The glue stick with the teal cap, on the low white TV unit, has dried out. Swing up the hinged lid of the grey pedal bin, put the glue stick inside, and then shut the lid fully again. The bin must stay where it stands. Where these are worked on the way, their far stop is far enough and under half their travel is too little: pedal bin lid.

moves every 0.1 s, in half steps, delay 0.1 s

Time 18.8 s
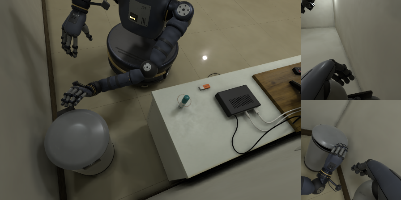C560 R445625388500600500458500409096t515488623i521606624m504606625r487607622l472604602e390596455 L433654329470497405499600497039t515481625i521427625m504427625r488426622l472424609e523654386

L521406471508494514500t500498499
L525408465510494514500t499497499
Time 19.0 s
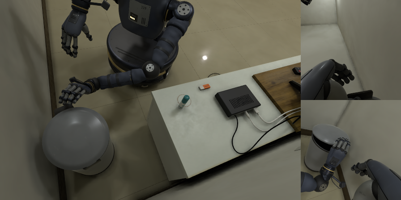C560 R445625388500600500458500409096t515488623i521606624m504606625r487607622l472604602e390596455 L435644327472499404494600501039t515481625i521427625m504427625r488426622l472424609e525650383

L527412461510494512500e517462472
L531414455510492512500t499497500e515458474
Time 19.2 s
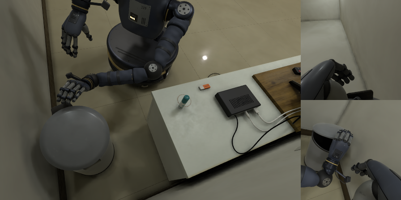C560 R445625388500600500458500409096t515488623i521606624m504606625r487607622l472604602e390596455 L438634322474501404489599505039t516481624i521427625m504427625r488426622l472424609e527646380

L535420449510492512500e515454474
L540426443510492512500t499497500e517456476
